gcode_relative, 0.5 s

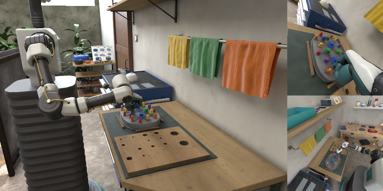R 435 -275 101, 5 6 -100, 65 76 7, 0, tips 21 44 80, 17 50 125, 6 44 75, -10 40 66, -22 39 60. Base. Camera 234 -1315 535, 24 92 -31, 97 -25 -2

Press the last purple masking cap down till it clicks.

G91 G1 X2.8 Y38.8 Z-1.4
M100 (index) 0.4 -4.1 -0.5
